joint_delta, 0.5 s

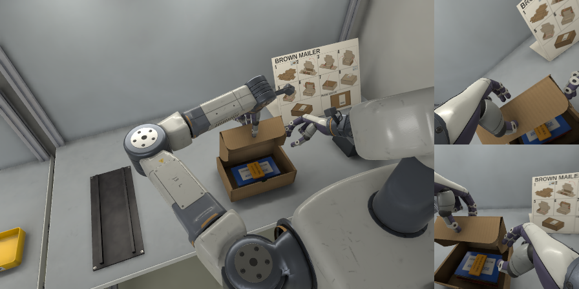R joints 24 50 -31 132 42 -61 79, 487 -119 173, 10 68 -73, 99 -15 0, 35, tips 15 21 124, 24 70 125, 6 73 125, -10 40 66, -21 39 59. L joints 92 23 -87 102 63 -87 78, 551 11 215, -12 0 -99, -99 2 12, 49, tips 15 -11 124, 24 -74 125, 6 -74 125, -10 -41 66, -22 -39 59. Torso joints 671. Base. Camera -62 303 868, 65 -18 -74, -33 -94 -5

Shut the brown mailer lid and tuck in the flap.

R505546491465657553381501t500500500i500503501m500499500r500500500l500500499 L489514485593446479574484t500488500i500505500m500505500r500500498l501500498 B500500500
